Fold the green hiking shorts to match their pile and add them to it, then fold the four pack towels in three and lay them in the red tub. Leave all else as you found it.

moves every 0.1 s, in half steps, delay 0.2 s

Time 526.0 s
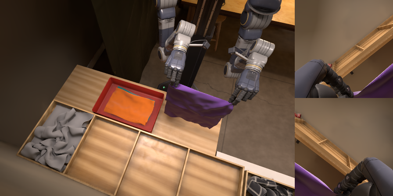C562 R527667354484585450475447419000t516537624i524547625m506546624r490543556l478542551e527706433 L586667333476585453538553576000t515461624i523457623m506451625r490457556l478459551e620708402

R482472501490506502500 L477468503493506503500
R473472504487506504500 L471466504491508505500
R460482510489506504500 L458472510491508505500
R449490516493506503500 L445482518493506505500
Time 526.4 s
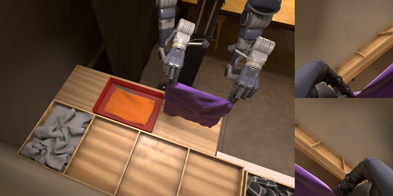C562 R523662354480581444473441424000t516537624i524547625m506546624r490543556l478542551e526706432 L581660332472582450540558571000t515461624i523457623m506451625r490457556l478459551e619707397

R444492520496506501500 L442488523493504503500
R444494522498506502500 L444492524496504501500
R446496522498506502500 L444496522498504502500
R446496522 L446496522497502504500
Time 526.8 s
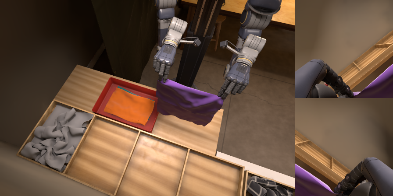C562 R511660357476578443471438427000t516537624i524547625m506546624r490543556l478542551e524707435 L569658336468579447541562567000t515460624i523457623m506451625r490457556l478459551e616706396

R446498524498504502500 L448496524495502503500
R446498524496506501500 L446498524
R447498526 L446498524498502502500
R447496526498504502500 L447498526498504502500
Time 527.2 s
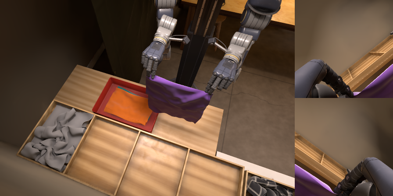C562 R499660362474577442469436429000t516537624i524547625m506546624r490543556l478542551e521708439 L557657341466577446541564565000t515460624i523457623m506451625r490457556l478459551e612706396

R448498524496506501500 L447498526498504502500
R448500524 L447498526498502502500
R449498527 L449498527e482492487
R449498529500502502500 L449500529498502500500
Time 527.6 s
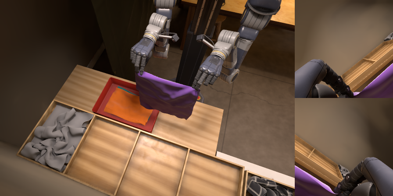C562 R487659367472576441467435432000t516537624i524547625m506546624r490543556l478542551e519709442 L544657346464576446542565563000t515460624i523457623m506451625r490457556l478459551e608705395

R449500531 L449500529
R451500531 L451500531
R452500533 L452502533502500500500
R452500533 L452500533
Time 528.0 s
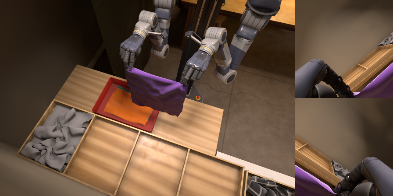C562 R475660373471576442467435432000t516537624i524547625m506546624r490543556l478542551e517709442 L533657352464575445543566562000t515460624i523457623m506451625r490457556l478459551e602703392

R452500533 L454500535
R454502535500500498500 L454502535
R456502538 L456504536
R456502538 L456502538
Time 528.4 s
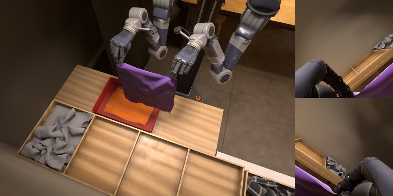C562 R464660380471576442466435432000t516537624i524547625m506546624r490543556l478542551e513709441 L522658359464576446542565563000t515460624i523457623m506451625r490457556l478459551e595700392

R458504538502500500500 L457502540
R459504540 L459504540
R461506541 L461506543500500498500
R463508543502502500500 L465510543502500498500
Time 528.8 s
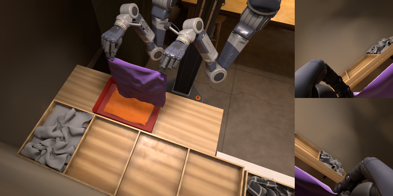C562 R454661389472576442466436431000t516537624i524547625m506546624r490543556l478542551e508707439 L511659367464576446542565563000t515460624i523457623m506451625r490457556l478459551e587697392

R471518542507502497500 L473518542507500497500
R482528540511500494500 L482528540511500494500
R491534535511500494500 L491534535511500494500
R497534530511500496500 L497536530509502493500
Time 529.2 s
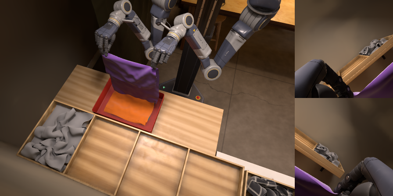C562 R447666398473580446465440429000t516537624i524547625m506546624r490543556l478542551e504707439 L504663377466580450544561566000t515460624i523457623m506451625r490457556l478459551e581695395

R501528522509500497500 L503530523507502495500
R502520516507500497500 L502522516505500497500
R502512510 L502510510e498498498
L503502505
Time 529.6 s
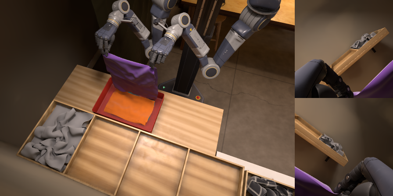C562 R446672403476584451463445425000t516537624i524547625m506546624r490543556l478542551e506708442 L504670382469583454547555569000t515460624i523457623m506451625r490457556l478459551e582697398

hold
hold
hold
hold
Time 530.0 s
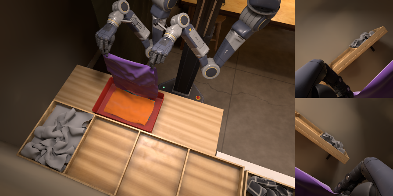C562 R446673403476584451463446425000t516537624i524547625m506546624r490543556l478542551e506708442 L504671382470584454547555569000t515460624i523457623m506451625r490457556l478459551e582696397

R504496503
R506496501 L506498501
hold
L504498501
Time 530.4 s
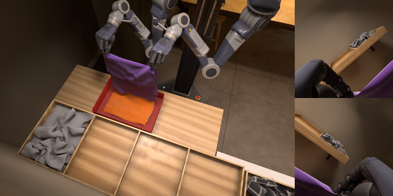C562 R446673403476584451463446425000t516537624i524547625m506546624r490543556l478542551e506708442 L504671382470584454547555569000t515460624i523457623m506451625r490457556l478459551e582697397

R502498502
R502498502
hold
hold
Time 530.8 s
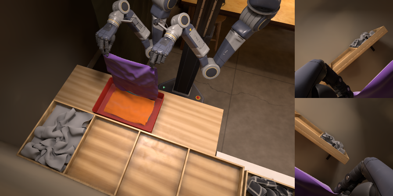C562 R446673403476584451463446425000t516537624i524547625m506546624r490543556l478542551e506708442 L504671382470584454547555569000t515460624i523457623m506451625r490457556l478459551e582697397

hold
hold
hold
hold
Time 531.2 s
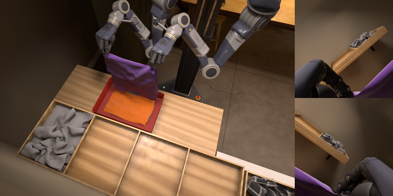C562 R446673403476584451463446425000t516537624i524547625m506546624r490543556l478542551e506708442 L504671382470584454547555569000t515460624i523457623m506451625r490457556l478459551e582697397

hold
hold
hold
hold
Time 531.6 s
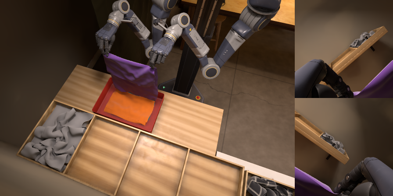C562 R446673403476584451463446425000t516537624i524547625m506546624r490543556l478542551e506708442 L504671382470584454547555569000t515460624i523457623m506451625r490457556l478459551e582697397

hold
hold
hold
hold
hold
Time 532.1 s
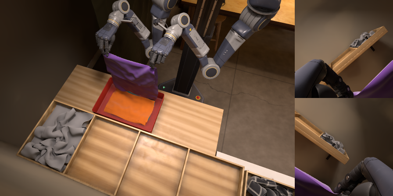C562 R446673403476584452463446425000t516537624i524547625m506546624r490543556l478542551e506708442 L504671382470584454547555569000t515460624i523457623m506451625r490457556l478459551e582697397

hold
hold
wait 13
R491490468 L491490468
R478484434 L478484434
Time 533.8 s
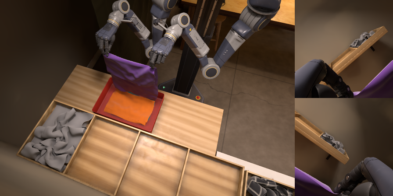C562 R446673403476584451463446425000t516537624i524547625m506546624r490543556l478542551e506708442 L504671382470584454547555569000t515460624i523457623m506451625r490457556l478459551e582697397

R472484419 L472486417
R476488430 L477488428
R500492490 L500492490
R524494554 L524496554
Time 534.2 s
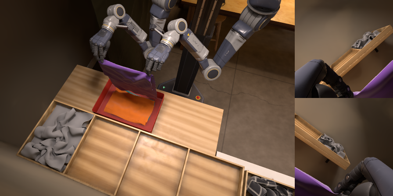C562 R440670387476584452463446424000t516537624i524547625m506546624r490543556l478542551e501705435 L498668366470584455547554569000t515460624i523457623m506451625r490457556l478459551e581693392

R533494586 L535496586
R531496578 L531496578500500500500
R508500513e503500496 L506500513
R482502447 L482502445
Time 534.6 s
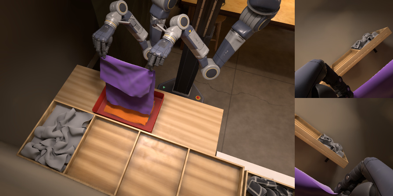C562 R446669402475584451463445425000t516537624i524547625m506546624r490543556l478542551e502706439 L503667381469583454547555569000t515460624i523457623m506451625r490457556l478459551e580695396

R473502415 L471502413
R477500426 L475500425
R499498492 L500500490e503496490
R523498558 L523500558
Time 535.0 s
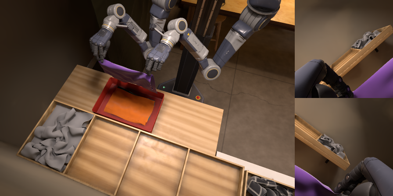C562 R440670387476584452463446424000t516537624i524547625m506546624r490543556l478542551e501705434 L498668366470584455547554570000t515460624i523457623m506451625r490457556l478459551e580693392

R532502582 L532502582
R528508571 L530508571
R518512543 L520512542
R509510518 L509510518
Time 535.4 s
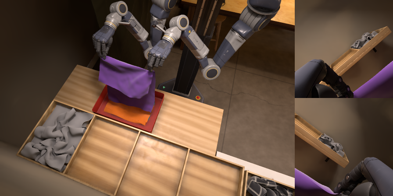C562 R445671401475584451463445425000t516537624i524547625m506546624r490543556l478542551e504707440 L503669380469584454547555569000t515460624i523457623m506451625r490457556l478459551e581696396

R505506505
L504500503
L503498505
hold
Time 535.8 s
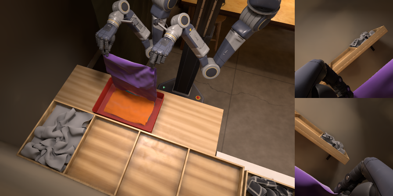C562 R446673403476584452463446425000t516537624i524547625m506546624r490543556l478542551e506708442 L504671382470584455547554570000t515460624i523457623m506451625r490457556l478459551e582696397

hold
hold
hold
hold
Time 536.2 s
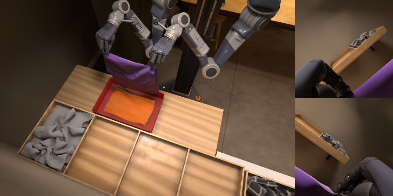C562 R446673403476584451463446425000t516537624i524547625m506546624r490543556l478542551e506708442 L504670382470584455547554569000t515460624i523457623m506451625r490457556l478459551e582696397

hold
hold
hold
hold
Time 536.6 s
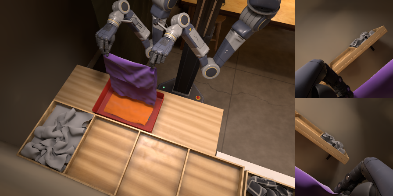C562 R446673403476584451463446425000t516537624i524547625m506546624r490543556l478542551e506708442 L504670382470584455547554569000t515460624i523457623m506451625r490457556l478459551e582696397

hold
hold
hold
hold
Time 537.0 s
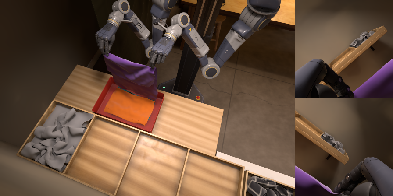C562 R446673403476584452463446425000t516537624i524547625m506546624r490543556l478542551e506708442 L504670382470584455547554569000t515460624i523457623m506451625r490457556l478459551e582696397

hold
hold
hold
hold
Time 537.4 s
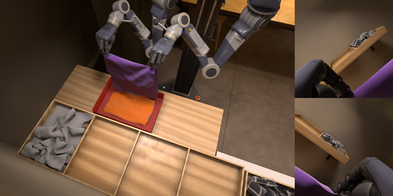C562 R446673403476584452463446425000t516537624i524547625m506546624r490543556l478542551e506708442 L504670382470584455547554569000t515460624i523457623m506451625r490457556l478459551e582696397

hold
hold
hold
hold
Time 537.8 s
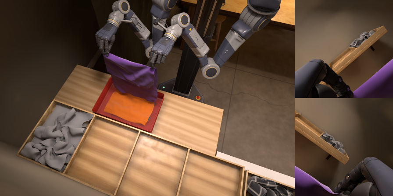C562 R446673403476584452463446425000t516537624i524547625m506546624r490543556l478542551e506708442 L504670382470584455547554569000t515460624i523457623m506451625r490457556l478459551e582696397

hold
hold
hold
hold
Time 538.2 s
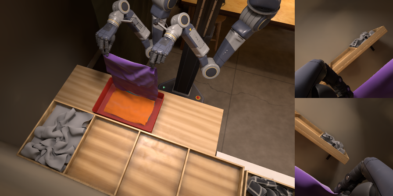C562 R446673403476584452463446425000t516537624i524547625m506546624r490543556l478542551e506708442 L504670382470584455547554569000t515460624i523457623m506451625r490457556l478459551e582696397

hold
hold
hold
hold
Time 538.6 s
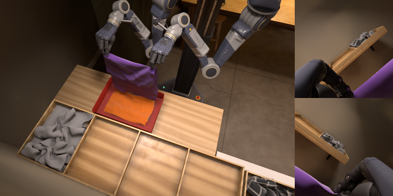C562 R446673403476584452463446425000t516537624i524547625m506546624r490543556l478542551e506708442 L504670382470584455547554569000t515460624i523457623m506451625r490457556l478459551e582696397

hold
hold
hold
hold
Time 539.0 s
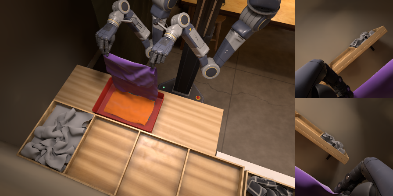C562 R446673403476584452463446425000t516537624i524547625m506546624r490543556l478542551e506708442 L504670382470584455547554569000t515460624i523457623m506451625r490457556l478459551e582696397

hold
hold
hold
hold
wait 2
